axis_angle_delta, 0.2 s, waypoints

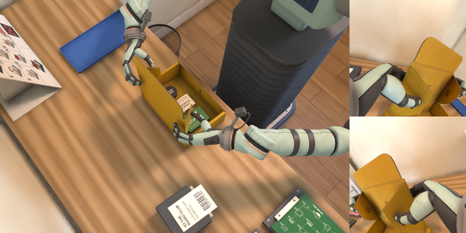R 549 -104 169, 0 94 -34, 100 0 0, 45, tips 13 10 104, 18 68 105, 3 68 105. L 558 77 169, -8 -94 -34, -100 8 0, 45, tips 13 -10 105, 17 -68 105, 3 -67 105. Base. Camera 790 319 979, -25 -31 -92, -76 65 -1

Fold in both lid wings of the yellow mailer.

right position: 0.1 0.8 0.0; rotation: -0.13 -0.13 -0.98 2.5; gripper: 4.0; thumb: 0.0 0.0 0.1; index: 0.0 -0.5 0.0; middle: 0.0 -0.5 0.0
left position: 0.1 -0.9 0.0; rotation: -0.13 -0.13 0.98 2.5; gripper: 4.1; thumb: 0.0 0.1 0.0; index: 0.0 0.5 0.0; middle: 0.0 0.5 0.0
base: 0.0 0.0 0.0
